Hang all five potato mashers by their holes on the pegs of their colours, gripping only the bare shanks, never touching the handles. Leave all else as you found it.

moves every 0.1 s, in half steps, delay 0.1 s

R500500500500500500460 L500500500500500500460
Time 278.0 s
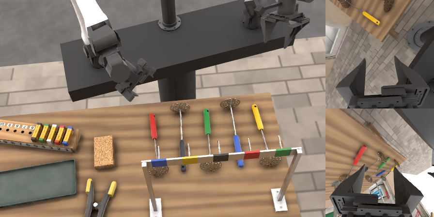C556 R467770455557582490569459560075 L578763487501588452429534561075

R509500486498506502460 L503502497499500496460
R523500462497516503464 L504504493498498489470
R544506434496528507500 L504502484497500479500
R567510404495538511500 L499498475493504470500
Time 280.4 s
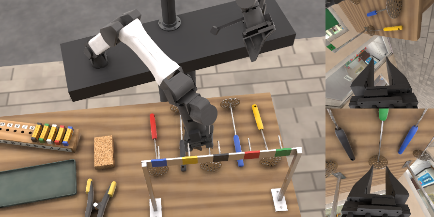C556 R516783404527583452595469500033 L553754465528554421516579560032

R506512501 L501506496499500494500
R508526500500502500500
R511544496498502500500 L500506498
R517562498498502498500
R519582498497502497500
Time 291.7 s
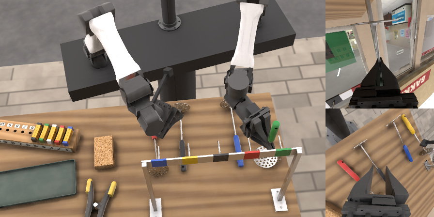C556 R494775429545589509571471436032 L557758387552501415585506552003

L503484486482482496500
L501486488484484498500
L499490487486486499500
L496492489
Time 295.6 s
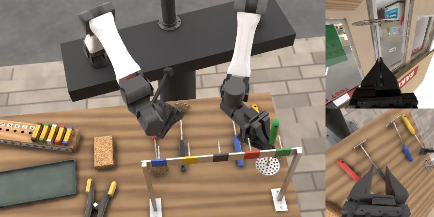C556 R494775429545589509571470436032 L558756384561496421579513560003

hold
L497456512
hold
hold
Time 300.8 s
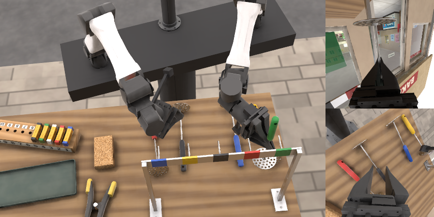C556 R494775429545589509571470436032 L557756387563507423576511564003

L497520503510490500500
L499522504515486499500
hold
L498518502
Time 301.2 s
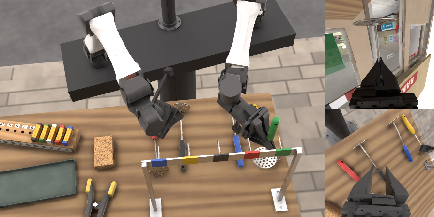C556 R494775429545589509571470436032 L557757387565510425574510566003

L497518503508492500500
L498514502
hold
hold
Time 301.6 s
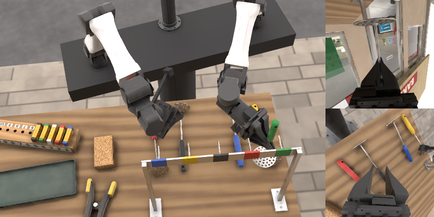C556 R494775429545589509571470436032 L557759388567513427573507568003

L502502490500498502500
L507506485500500502500
L509508479
L508510475502500502500
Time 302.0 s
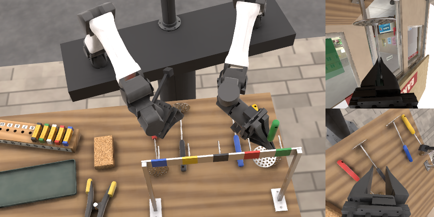C556 R494775429545589509571470436032 L558759388568513427572506569003

L505510470
L505510468
L506510464
L506508462
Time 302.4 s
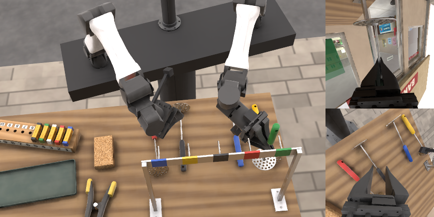C556 R494775429545589509571470436032 L558759385567513427572506569003

L504508464500500502500
L503508468
L503506476
hold
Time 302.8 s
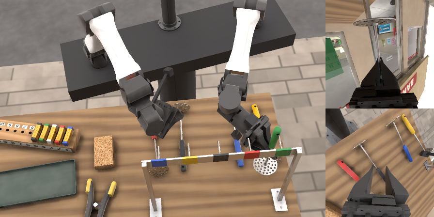C556 R494775429545589509571470436032 L558759382568513428571508569003

hold
hold
L500478502493500503500
L495454515485498505500
L493446529482496506500
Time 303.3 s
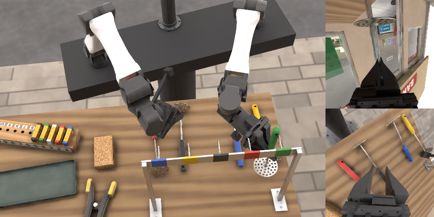C556 R494775429545589509571470436032 L558759381568513428572508569003

L495446542
L497440542
L496432536480496506500
L493432523
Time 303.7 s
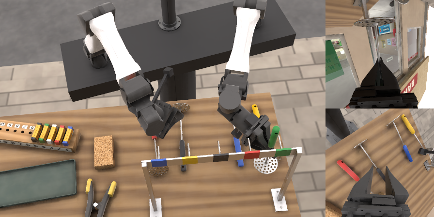C556 R494775429545589509571470436032 L558760385568514428572506569003

hold
hold
L499460506487498505500
hold
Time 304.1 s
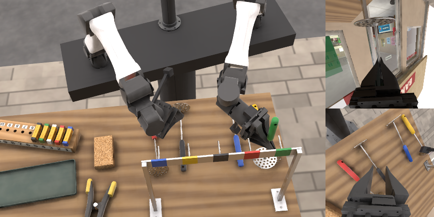C556 R494775429545589509571470436032 L557757387568512428572510569003

hold
L497488503497496503500
L497510503506494501500
L499520504512492501500
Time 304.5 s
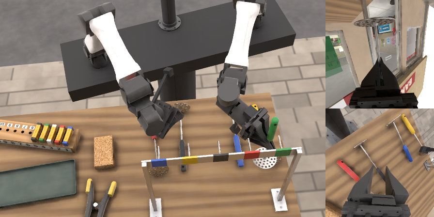C556 R494775429545589509571470436032 L557757387568513428571510569003

L501520506516490500500
hold
L498512502
L497516503508494500500
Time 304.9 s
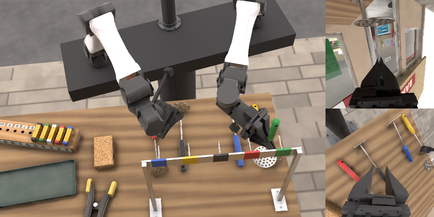C556 R494775429545589509571470436032 L557758388570516430570507571003

L498514502
L496510499502496500500
hold
hold
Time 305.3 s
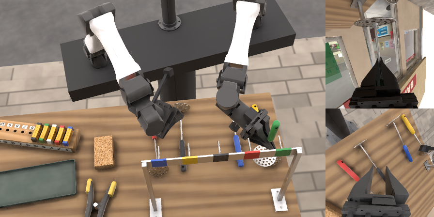C556 R494775429545589509571470436032 L558759388570518431569504572003

L502504492500498500500
L507508485502500500500
L508510481504500499500
L509512477507502497500
L504512474
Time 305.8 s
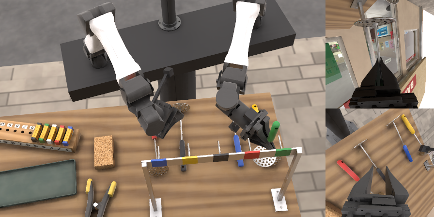C556 R494775429545589509571470436032 L558760388571519432569504572003

L507512471
L508510467
L508510465
L508508465502500498500
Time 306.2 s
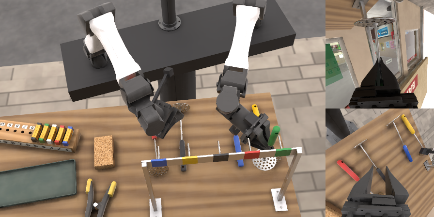C556 R494775429545589509571470436032 L558760385570519431569503572003

L507508469
hold
hold
hold
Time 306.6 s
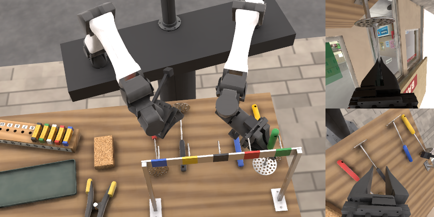C556 R494775429545589509571470436032 L558759381570518431569504572003

L514512491504500499500
L512504494500498500500
L502478502491498502500
L493454513485496505500
L490446524482496506500
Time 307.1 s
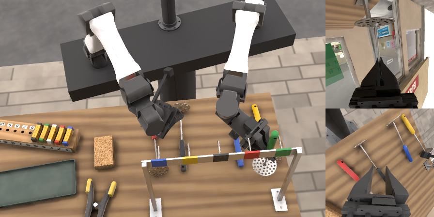C556 R494775429545589509571470436032 L558760381570519431570503571003

L490446535480496506500
L495438542480496506500
L495428542
L494430536
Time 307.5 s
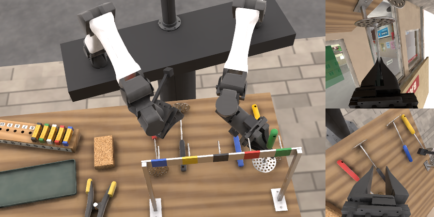C556 R494775429545589509571470436032 L557761385570520431570502572003

L495438530480496506500
hold
hold
L498462508
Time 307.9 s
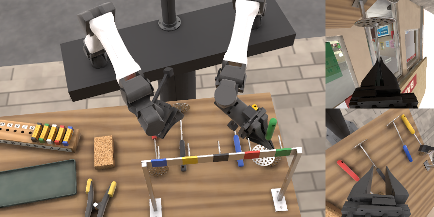C556 R494775429545589509571470436032 L556758389570518431570505572003

hold
L497464503489498504500
L503482497493498503500
L509504490500500502500
L514510485504500501500
L516514483504500499500
L514514483506500499500
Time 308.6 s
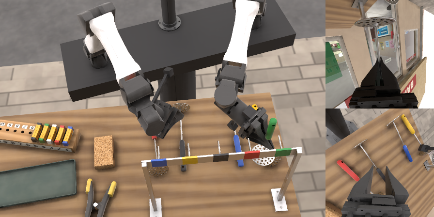C556 R494775429545589509571470436032 L557759389570518431569505572003

L516516483
hold
hold
hold
